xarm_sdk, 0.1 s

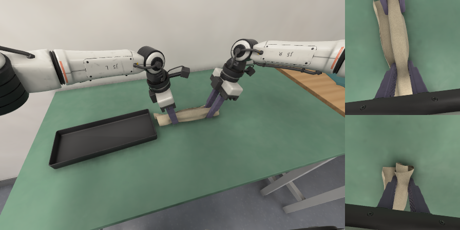R 544 -204 16, -3 26 -97, -99 -11 0, 27. L 529 -57 16, 3 -25 -97, -99 -11 0, 27. Base. Camera 148 -9 453, 67 -8 -74, -11 -99 0
right.set_servo_cartesian([543.9, -203.6, 15.8, -179.9, 15.0, -83.8])
right.set_gripper_position(177)
left.set_servo_cartesian([528.6, -56.8, 16.1, -179.9, -14.7, -83.8])
left.set_gripper_position(177)
base.move(0.0, 0.0, 0.0)

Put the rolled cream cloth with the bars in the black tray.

right.set_servo_cartesian([543.9, -203.6, 21.8, -179.8, 14.9, -83.7])
right.set_gripper_position(111)
left.set_servo_cartesian([528.4, -57.3, 21.1, -180.0, -14.9, -83.6])
left.set_gripper_position(111)
base.move(0.0, -0.1, 0.0)
